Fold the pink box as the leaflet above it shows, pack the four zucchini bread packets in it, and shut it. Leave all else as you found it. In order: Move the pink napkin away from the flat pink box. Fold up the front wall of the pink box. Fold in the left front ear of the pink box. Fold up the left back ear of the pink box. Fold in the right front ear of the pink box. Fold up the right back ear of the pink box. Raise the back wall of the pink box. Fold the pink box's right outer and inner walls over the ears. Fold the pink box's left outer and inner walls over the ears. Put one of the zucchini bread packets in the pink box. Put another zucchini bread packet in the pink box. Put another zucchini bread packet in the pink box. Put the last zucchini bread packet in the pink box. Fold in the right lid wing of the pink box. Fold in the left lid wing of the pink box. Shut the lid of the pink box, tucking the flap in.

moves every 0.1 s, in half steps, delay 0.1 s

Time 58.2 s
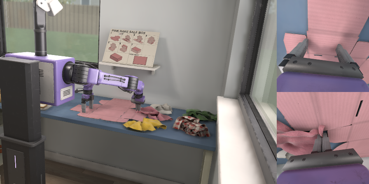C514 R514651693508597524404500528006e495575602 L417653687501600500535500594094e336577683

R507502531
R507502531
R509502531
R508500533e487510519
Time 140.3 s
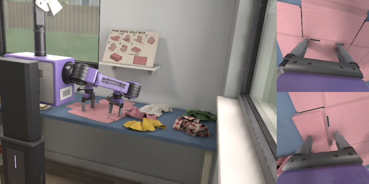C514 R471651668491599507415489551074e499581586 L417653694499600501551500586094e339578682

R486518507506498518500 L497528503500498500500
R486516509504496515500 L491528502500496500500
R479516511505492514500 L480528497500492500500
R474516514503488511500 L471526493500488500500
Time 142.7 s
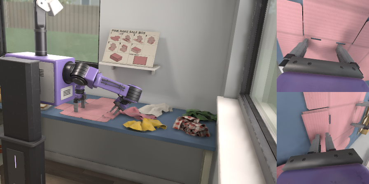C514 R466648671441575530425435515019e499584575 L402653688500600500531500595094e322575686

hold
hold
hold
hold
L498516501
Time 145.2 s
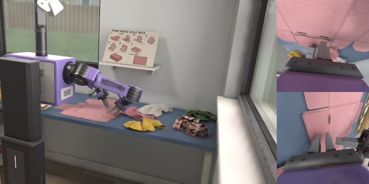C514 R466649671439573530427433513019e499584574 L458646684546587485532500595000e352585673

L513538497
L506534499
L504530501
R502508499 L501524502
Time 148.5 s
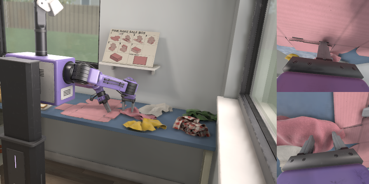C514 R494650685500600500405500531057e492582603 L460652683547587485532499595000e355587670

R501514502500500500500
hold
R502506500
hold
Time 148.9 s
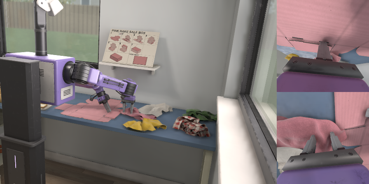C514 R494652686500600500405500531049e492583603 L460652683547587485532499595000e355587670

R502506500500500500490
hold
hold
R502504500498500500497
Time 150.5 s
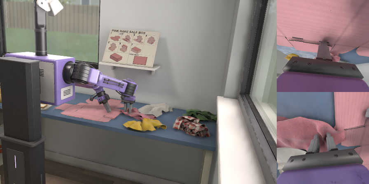C514 R494652686500600500405500531026e492583603 L460652683547587485532499595000e355587670

hold
R502504500
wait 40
R502504500500500500490
R502504500500500500490
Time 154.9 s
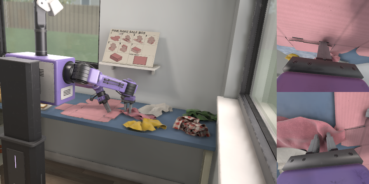C514 R494652686499600500405500531017e492583603 L460652683547587485532499595000e355587670

R504504501500500498497
hold
R504504501
hold
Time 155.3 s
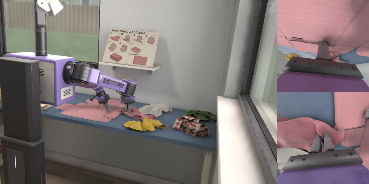C514 R494652686500600500405500531014e492583603 L460652683547587485532499595000e355587670

R504504501500500500493
R504504501500500500493
hold
hold
hold
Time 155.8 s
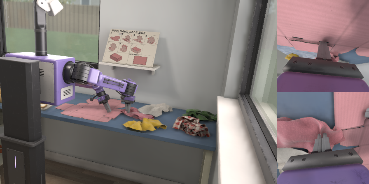C514 R493652686500600500405499531005e492583603 L460652683547587485532499595000e355587670

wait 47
L498514501
L498516501
R504502499502500500500 L496518501
R507502496508500502500 L495520503
R508502492512500503495 L495522503
R509500490516500504500
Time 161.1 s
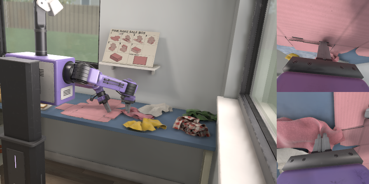C514 R493651685498600503405498531003e493583601 L460652683548586485532499595000e355587670

R511500488517498504500 L493524502
R512502486517498504500
R513502487517498504500
R514504485516498504500
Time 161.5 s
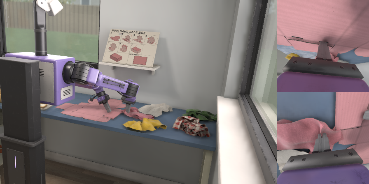C514 R494651683495599513405492530003e496582594 L460652683548586484532499595000e355587670

R516502485516498504500
R518504486516498504500
R518504486516498502500
R520504486514498501500
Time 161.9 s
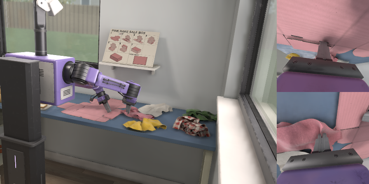C514 R494651682492597521405486528003e498582588 L460652683549586484533499595000e355587670

R520504486514498501500
R519504488
hold
hold
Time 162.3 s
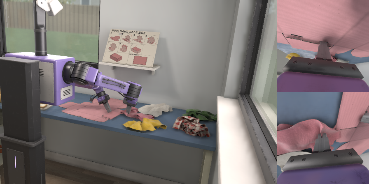C514 R495650680489595528405481526003e499581583 L460651682549586484533499595000e355587670

R517506496501500496500
R517506496499500496500
hold
hold
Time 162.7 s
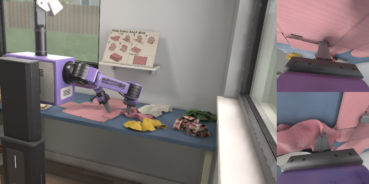C514 R495650680489595529405481526003e499581583 L460651682549586484533499595000e355587670

hold
hold
hold
hold
hold
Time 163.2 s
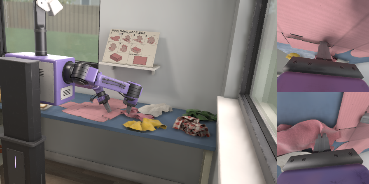C514 R495650680489595529405481526003e499581583 L460651682549586484533499595000e355587670

hold
L489526510
R519506496
R523506497 L489528510
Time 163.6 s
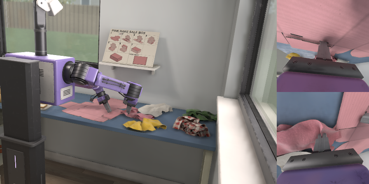C514 R495650680489595529405481526003e499581583 L460651682549586484533499595000e355587670

R525506498 L489530510
R527506498 L489532510
R530506497
R532506497 L489534510
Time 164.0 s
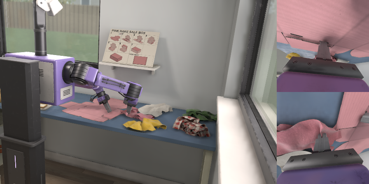C514 R495650680488595529406480526003e499581583 L461651682550585484533499595000e355588669

R533508498
R533508498 L487536511
hold
hold
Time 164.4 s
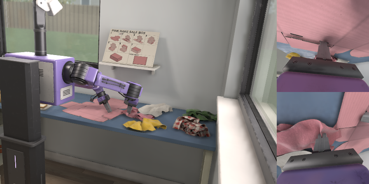C514 R496650680487595529406479526003e499581583 L461651682550585484533499595000e355588669

hold
hold
R530506497
L485536511
hold
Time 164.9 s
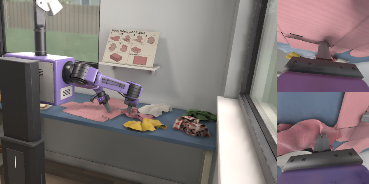C514 R496650680487595529406479526003e499581583 L461651682550585484533498594000e355588669

hold
hold
R532508495e499504494
hold
R536508496 L485538511
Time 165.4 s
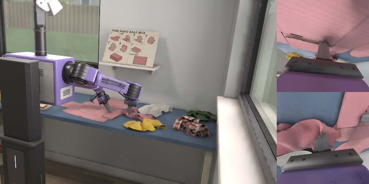C514 R496650680487595529406479526003e499581583 L461651682550585484533498595000e355588669

R538506497
R540508495 L485540511
R542508496
R544508496 L483542512
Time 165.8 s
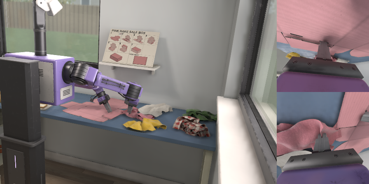C514 R497650680486595529406479526003e499582583 L461651682551585484533498595000e355588669

R544508496
R544508496
R544508496
hold
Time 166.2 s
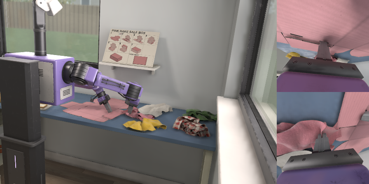C514 R497650680486595529406478526003e499582583 L462651682552584484533498595000e355588669

hold
hold
hold
hold
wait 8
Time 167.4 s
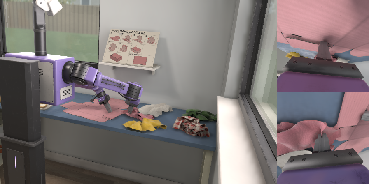C514 R498650680485595529406478526003e499582583 L462651682552584484533498595000e355588669

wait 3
R542508496
R544508498
R546508499
R548508499
R549508500 L476544515
R549508500 L476544515
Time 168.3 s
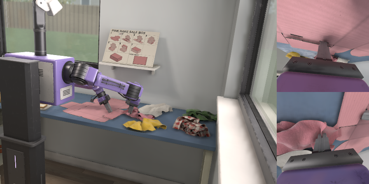C514 R498650681485595529406477525003e498582584 L462651682552584484533498595000e355588669

R549508502
R549508500
R549508500
hold
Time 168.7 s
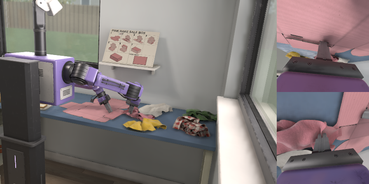C514 R499650681484595528406477525003e498582585 L462651682553583484532498595000e355588669

hold
hold
hold
hold
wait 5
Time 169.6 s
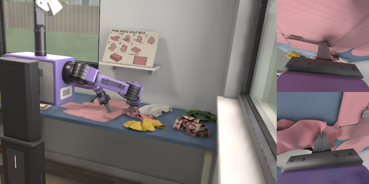C514 R499650681484595528406477525003e498582585 L463651682553583484533498595000e355588669

hold
hold
hold
hold
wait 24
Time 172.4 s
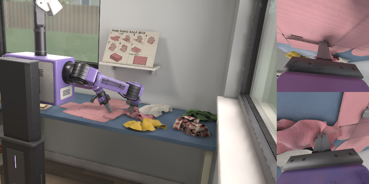C514 R499650681484595528406477526003e498582585 L463651682553583484533498595000e355588669

hold
hold
hold
hold
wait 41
